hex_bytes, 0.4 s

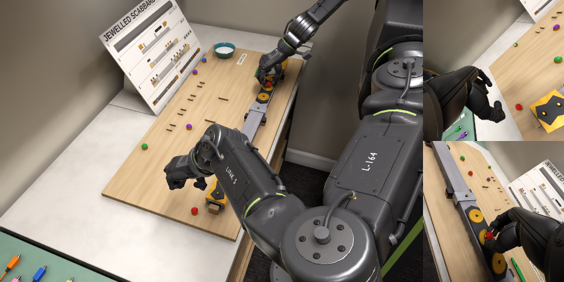R 171 674 927, 1 100 -1, -99 0 -15, 14, tips 13 25 104, 20 52 105, 5 51 105, -9 36 47, -18 35 43. L -74 616 466, 0 100 0, 93 0 -37, 22, tips 14 -15 90, 13 -64 91, 5 -36 62, -8 -34 55, -17 -33 50. Base. Camera 744, -2 71 70, 100 3 0

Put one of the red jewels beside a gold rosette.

7F081178D800800800A907FD7A380680185680180086080180480281A7FC7F3826800800800800800800B97800800800800800800800800800800800800800800800800800800
